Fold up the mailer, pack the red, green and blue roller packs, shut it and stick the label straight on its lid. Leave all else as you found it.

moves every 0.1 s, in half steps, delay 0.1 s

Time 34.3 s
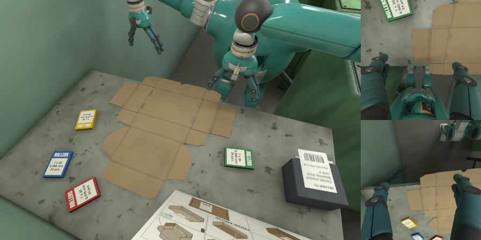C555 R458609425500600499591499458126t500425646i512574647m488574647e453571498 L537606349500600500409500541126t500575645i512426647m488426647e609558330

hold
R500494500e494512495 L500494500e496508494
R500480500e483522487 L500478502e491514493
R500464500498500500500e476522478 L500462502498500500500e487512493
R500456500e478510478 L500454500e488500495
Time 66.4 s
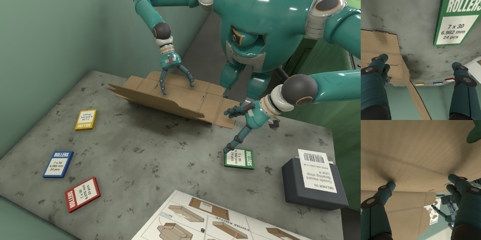C555 R490639391523574437596491525108t500438647i512563647m488563647e450587496 L537628329446584507477493403126t500575645i512426646m488426646e642578335

R477470492500492500500t500503500i500496501m500497501 L470474595481546486500
R466474499498492502500t500508500i500491501m500491501 L441498591474556480500e395492487
R462480499498490504500t500499499i500498500m500498500 L435512584474558478500e375488494
R462486499498490504500t500505500i500495500m500495500 L444516579472558478500
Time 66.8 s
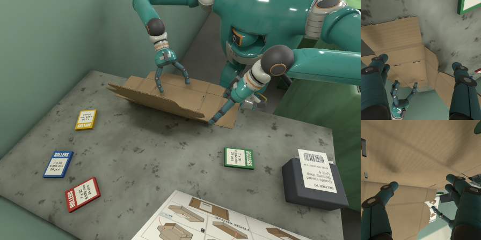C555 R485633390525575438595492530096t500445647i512558647m488558648e450584497 L530624349459591511443484419126t500575645i512426646m488426646e631574334

R462486499497492506500t500496499i500500499m500501499 L456516570472558478500
R462490501497492506500t500508500i500492500m500493500 L465522563472558478500
R462484499497492506500t500497499i500501499m500501499 L470516553472558480500
R462486499499492506500t500500499i500499499m500498499 L475516542472558478500
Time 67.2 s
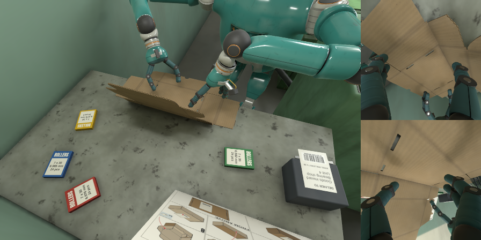C555 R476630390526574438593498537091t500446646i512554647m488555647e450582499 L521628364478597505412482456126t500575645i512426646m488426646e607572336

R462486499499490506500t500500499i500498500m500499500 L478512530474558478500
R462486499497490506500t500499500i500499500m500499500 L480510520474558478500
R462486499497492506500t500499500 L479514508472558480500
R462486499499492506500t500504500i500497500m500496500 L480524500474552482500
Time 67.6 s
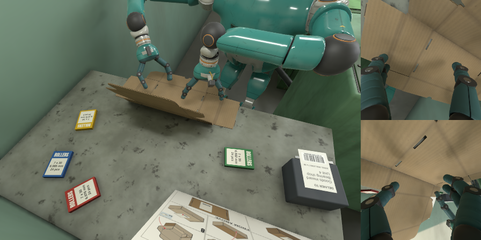C555 R468626390527574439590503543092t500445646i512553647m488554647e450581500 L516630369493599491400493501126t500575645i512426646m488426646e590570342

R462486497499492506500t500508500i500494500m500495500 L486546497485532487500
R464486497497492506500t500503500i500497500m500497500 L494562499494514495500
R468488497496494504500t500506500i500494500m500494500 L500556500
R472490496498494504500t500516499i500487500m500487500 L502536500
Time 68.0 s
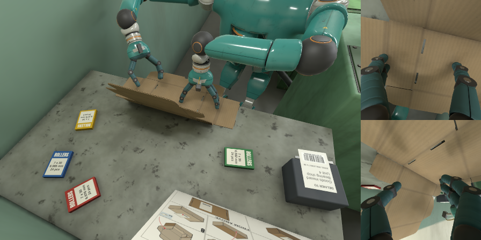C555 R460623389527574439587507548083t500450646i512549647m488550647e450581499 L514641369499598482402503522126t500575645i512426646m488426646e582573346

R466498483500496504500t500500501i500499500m500498500 L502520500
R459508467502500504500t500494500i500505500m500504500
R454516450502500504500 Lm500502501
R451522442502500506500
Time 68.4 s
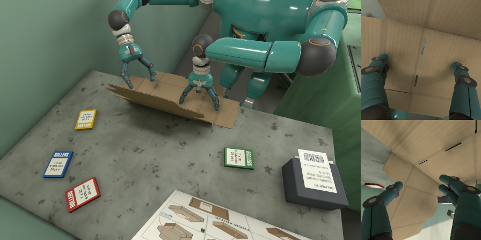C555 R452623385527575440586509550078t500452646i512547647m488547647e449584494 L514642369497598482402501522126t500575645i512426646m488424646e582574346

R461528439m500502500 Lm500503501
R477532440
R499536444498502498500 L502518500
R516536454498502496500 Lm500504502
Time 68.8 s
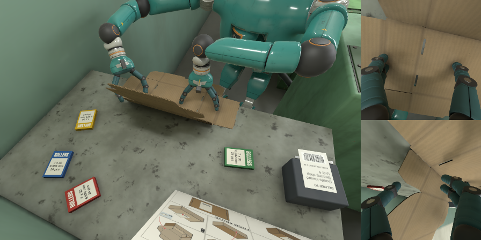C555 R446629372526576441586510550083t500449646i512549647m488549647e449591480 L514642369497598482402501522126t500576645i512426646m488425646e582574346

R532532473498500496500 Lt500499501
R539528491498500496500
R539522505498500496500
R533516515 Lt500499500m500505502
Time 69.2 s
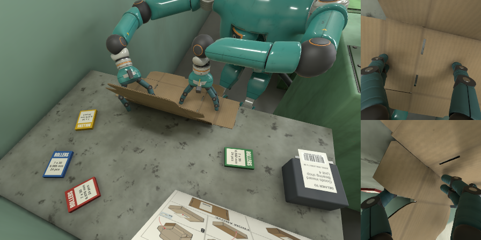C555 R453636367528574439586508550083t500449646i512550647m488550647e450596475 L514642369497598482402501522126t500575646i512426646m488424646e582574346

R528510522
R522508522500500498500
R511512517 Lm500506503
R507520507
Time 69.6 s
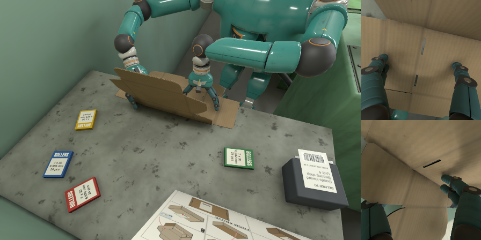C555 R458637371528574438586509550085t500447645i512549647m488550647e450596481 L514642369497598482402501522126t500575645i512426646m488424646e582574346

R504520502502500498500
Rt500503501 Lm500507502
Rt500504501 Lm500507502
hold
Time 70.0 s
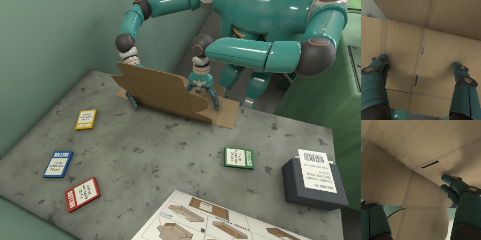C555 R458637372528574438586509550086t500446645i512549646m488550647e449596482 L514642369498598482402502522126t500576645i512426646m488425646e581574346

R502520502t500505501 Lt500498501m500507503
R502526502t500505501
R504530502t500506501i500501501
R504536502 Lm500508503
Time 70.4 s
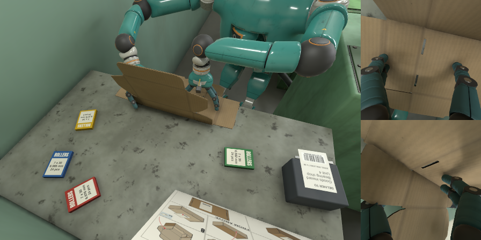C555 R458637372528573438586509550085t500447645i512550646m488550647e449596482 L514642369498598482402502522126t500576645i512426646m488425646e581574346

R504538502 Lt500497501
R504542502t500505501
hold
R504544504t500505501
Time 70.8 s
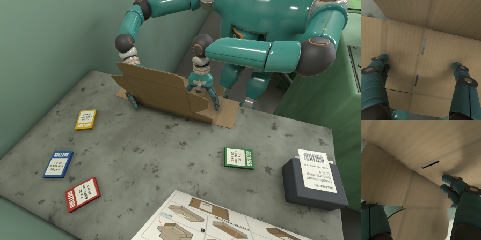C555 R458637372528573438586509550085t500448645i512550646m488550647e450596481 L514642369498598482402502522126t500576645i512426646m488425646e581574346

Rt500506501 Lt500496502m500508503
hold
hold
R504530504t500505502
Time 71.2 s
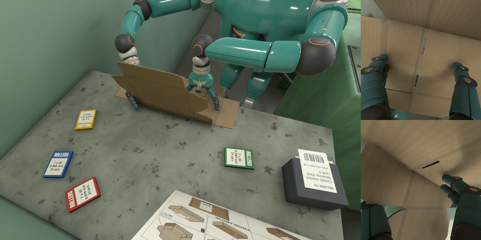C555 R458637372528573438586509550084t500449645i512550646m488550647e450596481 L514641369498598482402502522126t500576645i512426646m488425646e581574346

R504518504 Lm500509503
R507516509 Lt500495502
R509516515
R507516513
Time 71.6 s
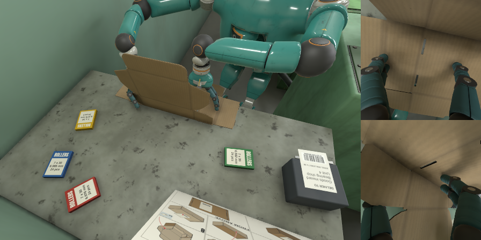C555 R459637373528574439586509550080t500451647i512548647m488550647e449596482 L514642369498598482402502522126t500576645i512426646m488425646e582574346

Rt500502500i500504500
Rt500501499i500505500 Lm500510503
Rt500500499i500506500 Lt500495502
R502518502
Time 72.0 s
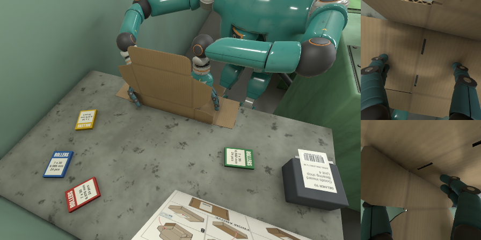C555 R459637374528573438586509550079t500452646i512547647m488550647e449595484 L514642369498598482402502522126t500576645i512426646m488425646e582574346

R502530502t500499500i500507500
R502540502t500499500i500508500 Lm500511504
R500544502t500498500i500508500
R500544502i500509500
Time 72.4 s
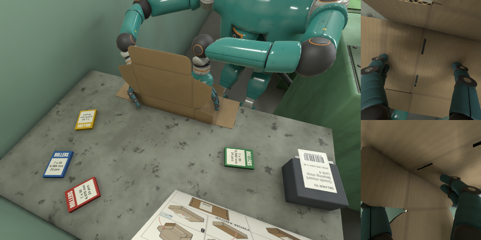C555 R459637374529573438586508550081t500450646i512547646m488550647e449596484 L514642369498598482402502522126t500576645i512426646m488425646e581574346

Ri500509500 Lt500494502m500511504
R502544504i500510501
Ri500510501 Lm500512504
hold
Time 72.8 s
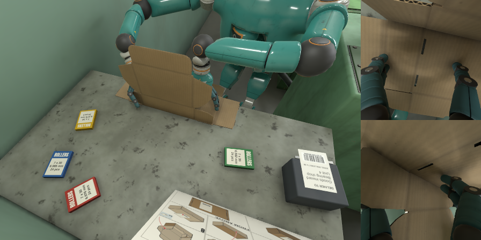C555 R459638373529573438587507550083t500449646i512548646m488550647e450596483 L514642369498598482402502522126t500576645i512426646m488425646e581574346

Ri500511501 Lm500512505
Ri500512501
Lt500493503
Ri500513501
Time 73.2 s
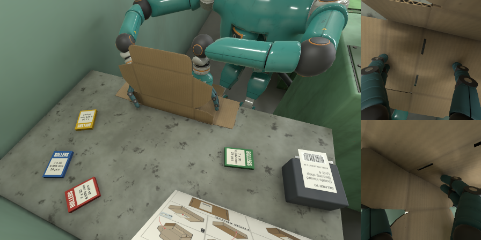C555 R459638373530573438587507549083t500449646i512548646m488550647e450596483 L514641369498598482402502522126t500576645i512426646m488425647e581574346

R502544504t500498500i500516501m500503500 Lm500513504
R500544502t500497500i500518501m500504500
R496544500t500497500i500519500
R498544500t500497500i500519500
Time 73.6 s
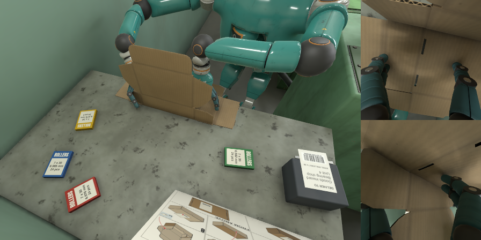C555 R459637373530573438587506550087t500446646i512549646m488552647e450596483 L514641369498598482402502522126t500576645i512426646m488425647e581574346

Ri500518499
Ri500518499 Lt500492503
hold
hold
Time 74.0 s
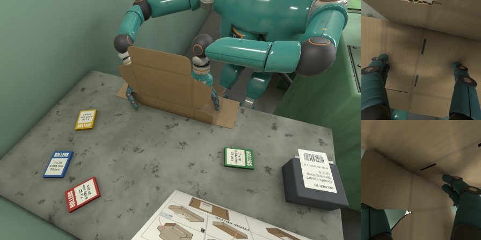C555 R458638373531573438587505550091t500444646i512552647m488553647e450596482 L514641369498598482402502522126t500576645i512426646m488425647e581574346

Rt500501499i500519498
Lm500514504
hold
Ri500519498
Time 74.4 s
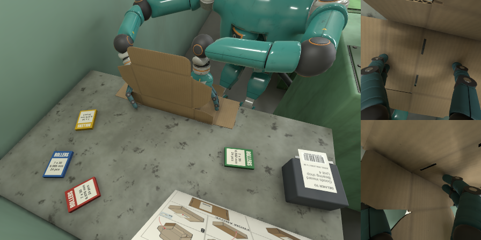C555 R458638373531573438587505550090t500445645i512552647m488553647e450596482 L514641369498598482402502522126t500576645i512426646m488425646e581574346

Ri500520498 L502514498t500492503
Rt500501501 L502488496
L503464494m500514504
L501466494t500497501m500503501
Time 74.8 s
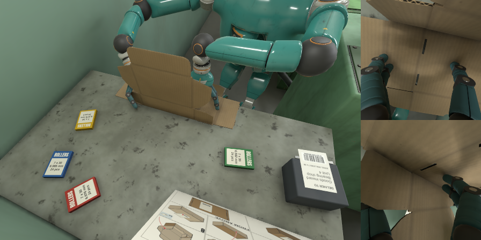C555 R458638373531572438587505550090t500445645i512552647m488553647e450597482 L514639368498598482402502522122t500570648i512426646m488435649e582574346

L500486498t500504498m500492498
Ri500520497 Lt500506498m500489497e498492502
Lt500506498m500491497
hold
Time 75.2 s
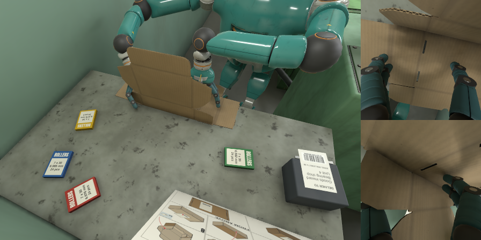C555 R458638373531572438587505550090t500446645i512553647m488553647e450597482 L515636368498598482402502522126t500573646i512426646m488429648e583571346

Ri500520497
hold
hold
L500500500
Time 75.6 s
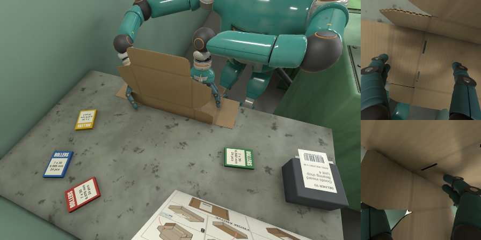C555 R458638373531573438587505550090t500446645i512553646m488553647e450597482 L515636368498598482402502522126t500575646i512426646m488426647e583570346

hold
hold
hold
R506546505i500520497 L498504498
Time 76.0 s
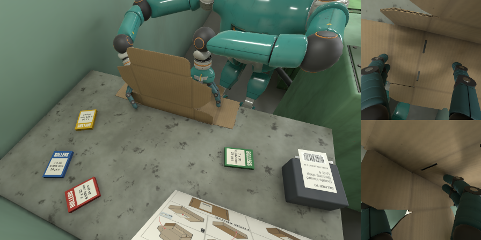C555 R458638373531572438587505550090t500446645i512553646m488553647e450597482 L515636368498598482402502522126t500575646i512426646m488426647e583570346

hold
R508548505t500499500e504506506 Le500494502
Re506500505 L498504498e500488504
Re508498505 L498504498e500484506
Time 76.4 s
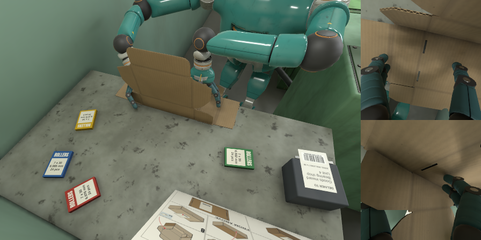C555 R458638373531573438587505550091t500445646i512554646m488553647e450596482 L515636368498598482402502522126t500575646i512426646m488426647e583570346

Re510498505 Le500486506
Re512496505 L498504498e501480508
Ri500519498e514494503 Le501478510
R511550507t500501500e516492503 Le501476512
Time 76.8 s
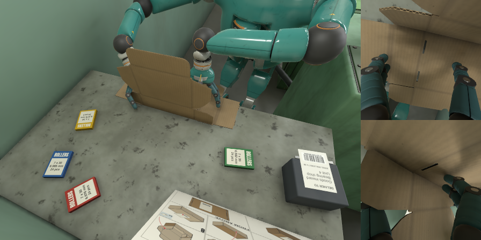C555 R457638373531573438587505550092t500445645i512554646m488553647e451592482 L515636368498598482402502522126t500575646i512426646m488426647e583566348

Re518492500 Le503476514
Re520492500 Le501476518
R510548505e524494498 Le502474520
Re526496498 Le504476522
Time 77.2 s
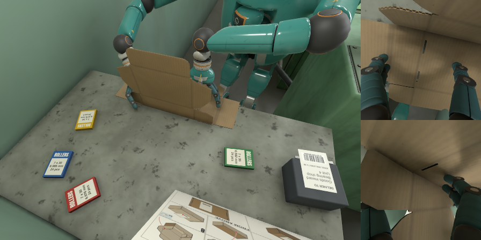C555 R457638373531573439587505550091t500446645i512554646m488553647e454587481 L515636368498598482402502522126t500575646i512426646m488426647e583560351

Ri500518498e526496498 L500502498e504478522
R511546507e526498500 L500502498e504480522
R511544507e524502500 L498500498e504484520
R510542505i500517499e520506502 L498498498e503488518
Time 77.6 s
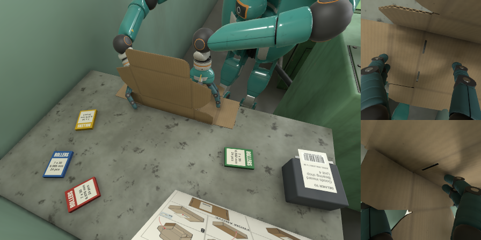C555 R457638373531573439587505550091t500446645i512555646m488553647e459583479 L515636368498598482402502522126t500575646i512426646m488426647e583555356

Re516508503 L498498498e503490512
Ri500516499
hold
R512544505i500515499
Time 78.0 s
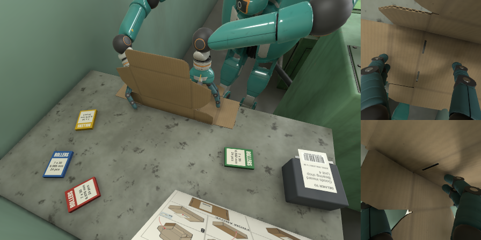C555 R457638373531573439587505550091t500446645i512555647m488553647e462581477 L515636368498598482402502522126t500575646i512426646m488426647e583553359

hold
hold
L502496504500498502500
Ri500515498 L515494533499498506500
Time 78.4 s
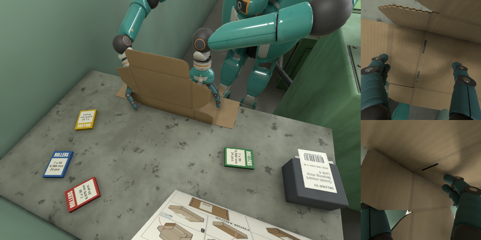C555 R457638373531573439587504550091t500446645i512554647m488553647e462581477 L515636368498598482402502521126t500575646i512426646m488426647e583554359

L530492566497498510500
Rt500500501 L544492597495498514500
L554492616493496517500
R510542505i500514499 L554502620487496517500
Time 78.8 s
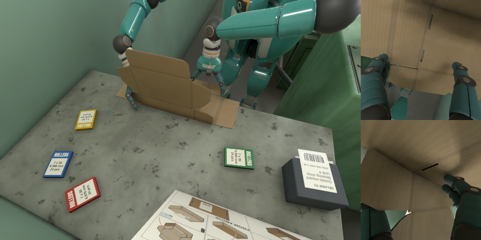C555 R457638373531573439587505550092t500445646i512554646m488553647e462581477 L522635385490597479402494520126t500575646i512426646m488426647e586551357

Rt500501500 L548518614481496518500
L536546595473496516500
Ri500513499 L524568568465496515500
L500576528463498515500
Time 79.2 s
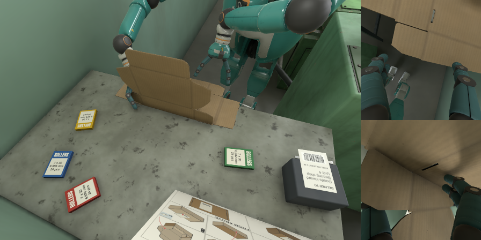C555 R457638373531573439587505550091t500446646i512555646m488553647e462581477 L532641407478590463403485519126t500575646i512426646m488426647e576555365

L481568492467500515500
L474532472477498512500
L471492470489498509500
Ri500512500 L478462478501496508500e503468488
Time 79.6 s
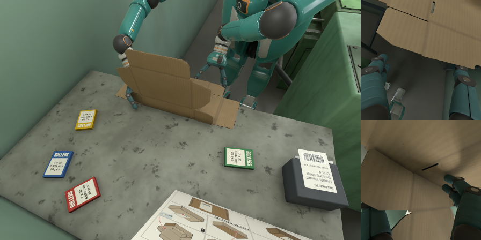C555 R457638373531573439587505550091t500446646i512555646m488553647e462581477 L528651406470578445405479522126t500575646i512426646m488426647e567566378

L485448483511492509500e514458473
R510544505t500501500 L484448479521484512500
Rt500501499 L482454477529476516500t500503498
R510546505i500512499 L478462476538468517500t500504498
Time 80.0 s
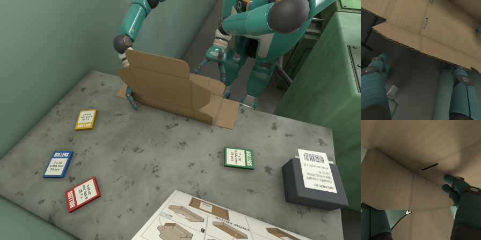C555 R457638373531573439587505550091t500446646i512554646m488553647e462581478 L525641404468581450405471514126t500573647i512426646m488426647e569559373

L472470474544460516500
L465476471545452508500t500507497
Ri500512500 L463482469544448500500t500508496
L465492467540454493500t500509496
